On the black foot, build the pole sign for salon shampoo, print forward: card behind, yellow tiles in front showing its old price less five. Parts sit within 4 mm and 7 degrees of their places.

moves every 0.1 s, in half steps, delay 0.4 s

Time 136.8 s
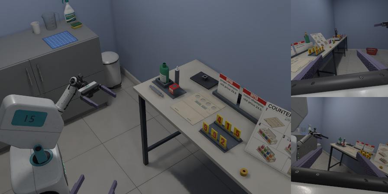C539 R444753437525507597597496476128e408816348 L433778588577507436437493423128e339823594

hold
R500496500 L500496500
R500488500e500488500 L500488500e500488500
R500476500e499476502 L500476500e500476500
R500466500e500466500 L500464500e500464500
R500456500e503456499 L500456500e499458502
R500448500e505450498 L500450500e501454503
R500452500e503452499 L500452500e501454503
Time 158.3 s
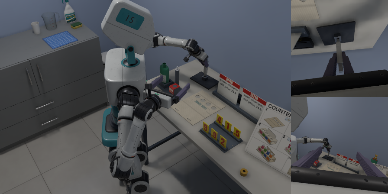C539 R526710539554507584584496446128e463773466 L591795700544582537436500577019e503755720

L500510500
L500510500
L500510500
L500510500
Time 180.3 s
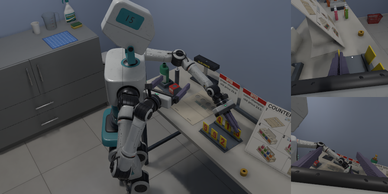C539 R526710539554507584584496446128e463773466 L618813557547557433418500443003e539751656

L499432504
L499414508
L499402510
L496400518500500500500
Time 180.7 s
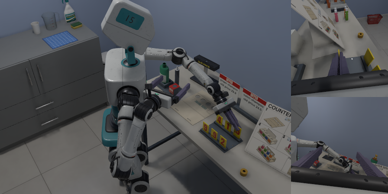C539 R526710539554507584584496446128e463773466 L618808557547557433418500443003e540747657

L493402525
L494406536500498500500
L493412549
L491424562
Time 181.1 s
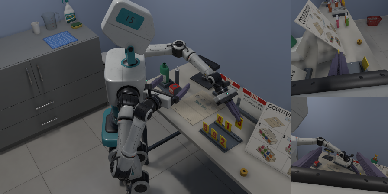C539 R526710539554507584584496446128e463773466 L618790558547557433418500442003e540736661

L488438576
L486458588500498500500e471478577
L486474595e467488580
L486488599e465504581
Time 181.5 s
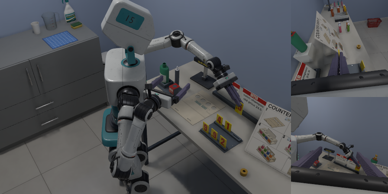C539 R526710539554507584584496446128e463773466 L616769566548557434419500441003e537724670

L485500601499500502500e462512578
L485504601
L485502601500498500500
L485502601
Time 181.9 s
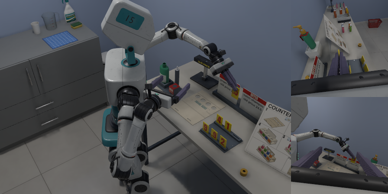C539 R526710539554507584584496446128e463773466 L613759585549557434420501440003e531720686

L485502601
L485502601
L485504601502498501500
L485502601
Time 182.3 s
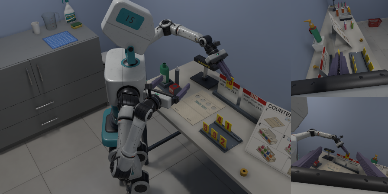C539 R526710539554507584584496446128e463773466 L610759608550557434420500440003e521723703

L485500601
L485502601499498502500e452514534
L485502601e451506529
L485504601500498500500
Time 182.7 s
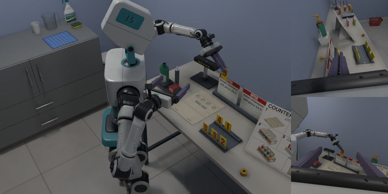C539 R526710539554507584584496446128e463773466 L607759631550557435421500439003e510728716

L485506601
L486510599
L487516597500498500500
L488526587
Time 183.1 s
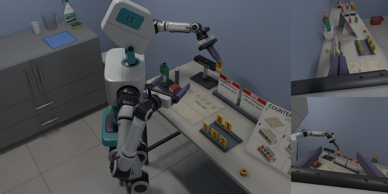C539 R526710539554507584584495446128e463773466 L603759653551557436421500438003e499732724

L490532569502498501500
L494532540502498501500
L498526518
L500520506500498500500
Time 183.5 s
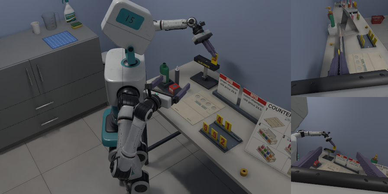C539 R526710539554507584584496446128e463773466 L600762675552557436422500437003e491735728

L500516500
hold
L500502500
hold
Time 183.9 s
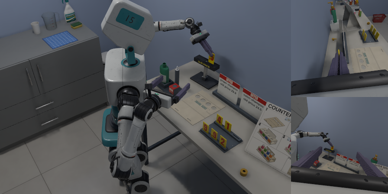C539 R526710539554507584584496446128e463773466 L598768686552557437423500436003e488737729

hold
hold
L500504500
L500508500
L500510500
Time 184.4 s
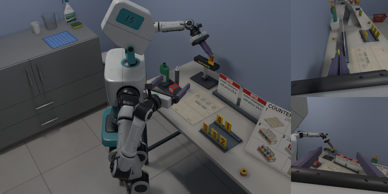C539 R526710539554507584584496446128e463773466 L598770686553557437423500436003e488738729

L500510500
L500510500
L500510500
L499512502
L499510502
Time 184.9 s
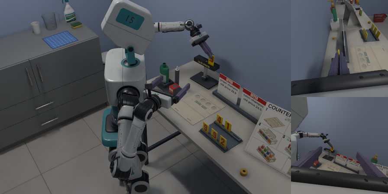C539 R526710539554507584584496446128e463773466 L598772686553557437423500436003e488738729

L500510500
L500510500
L500510500
L500508500
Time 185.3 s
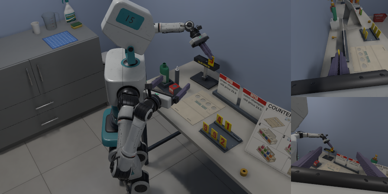C539 R526710539554507584584496446128e463773466 L598774686553557437423500436003e488739729

hold
hold
L500502500500500500527
hold
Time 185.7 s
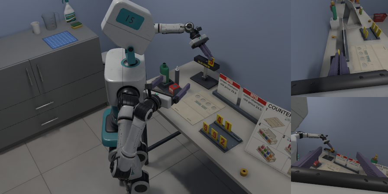C539 R526710539554507584584496446128e463773466 L598776686553557437423500436003e487740729

hold
hold
hold
hold
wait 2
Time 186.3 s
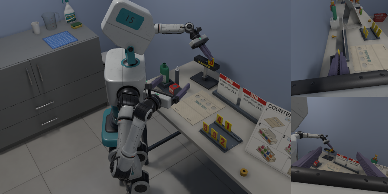C539 R526710539554507584584496446128e463773466 L598777686553557437423500436003e487740729

hold
hold
hold
L500488500
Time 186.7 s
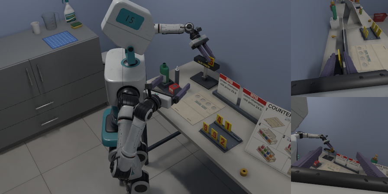C539 R526710539554507584584496446128e463773466 L598777686553557437423500436030e487740729

L500476500
L500466500
L499458496
L497456480502502501500e501482498
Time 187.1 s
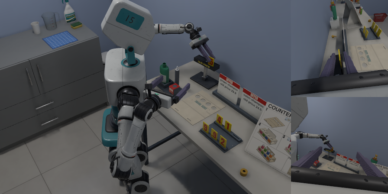C539 R526710539554507584584496446128e463773466 L598777686553557437423500436030e487740729

L491462459504502501506e503480499
L485476429505502504500e505484498
L480490406503504503500e505490498
L478500395503504503500e510488495
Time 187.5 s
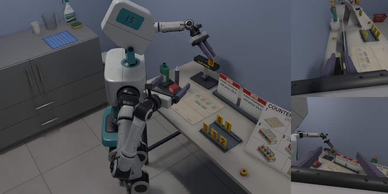C539 R526710539554507584584496446128e463773466 L598770686553557437423500436030e488738729

L478508395
L478514395503502503500
L479522397503504503500
L479530399
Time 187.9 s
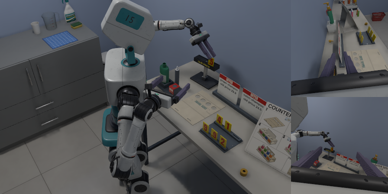C539 R526710539554508584584496446128e463773466 L595764671550560438422501437032e488735729

L480538402502502501500
L479542403503502503500
L480548406503504503500e549486471
L480552406e553488464
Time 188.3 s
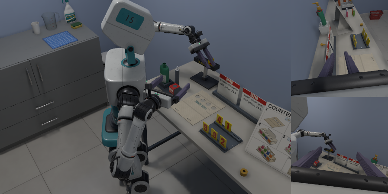C539 R526710539554507584584496446128e463773466 L590767648548563439421501439036e493733727

L482552409501502503500
L481554410501502503500
L482552409
L480548406502502501500
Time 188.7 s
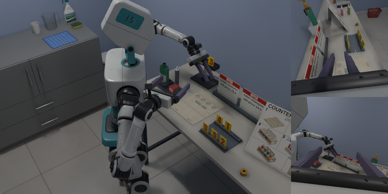C539 R526710539554508584584496446128e463773466 L586777626545565439420501441036e503731721

L480546406
L481544404501500503500e557526429
L481540404501500503500
L483534411
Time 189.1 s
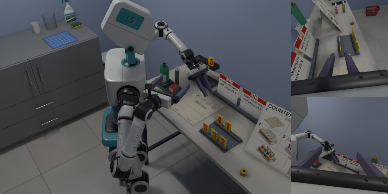C539 R526710539554508584584496446128e463773466 L582788605544566439419500442036e516731711

L485528423500500500500
L488522445
L493512466
L497504484
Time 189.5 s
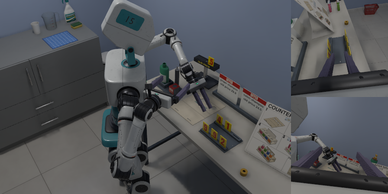C539 R526710539554508584584496446128e463773465 L577799584542568440418500443036e529737695

hold
hold
hold
hold
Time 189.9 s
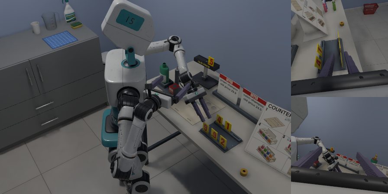C539 R526710539554507584584496446128e463773465 L575803571542568440418500443036e535743684

L500512500500502500486
L503524499
L504536495
L505542493
L504536495
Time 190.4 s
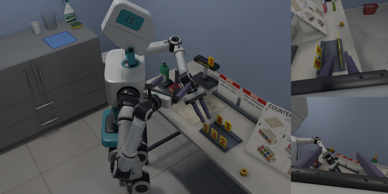C539 R526710539554507584584496446128e463773465 L575803570542568440418500443036e535743684

L503522497
L501510498
hold
hold
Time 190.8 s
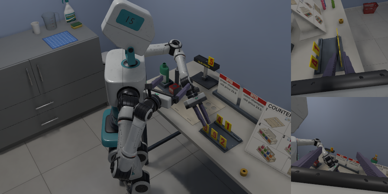C539 R526710539554507584584496446128e463773465 L576812569541568440417500444022e535749683

L500500500500500500478
hold
hold
hold
hold
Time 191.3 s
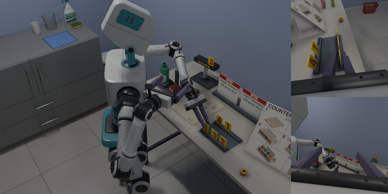C539 R526710539554507584584496446128e463773465 L576814569541568440417500443022e535751682

hold
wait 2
L500494500
L500486500e503482499
L500476500
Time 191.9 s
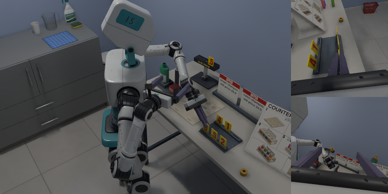C539 R526710539554507584584496446128e463773465 L576814569541568440418500443003e535751682

L499466502
L492454516
L485442535502498501500
L483434553
L482432568e467446565
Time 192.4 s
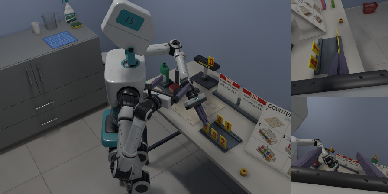C539 R526710539554507584584496446128e463773465 L576812569541568439417500443003e535748682

L487436578499498502500e456446571
L491442586
L496450590500498500500
L501456594
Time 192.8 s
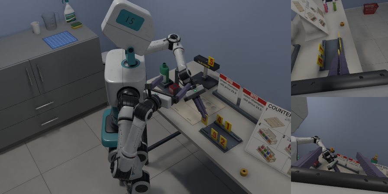C539 R526710539554507584584496446128e463773465 L573799576542568440418500443003e532740689

L504462597e427484569
L505464599500498500500
L505466599
L506468598502498501500
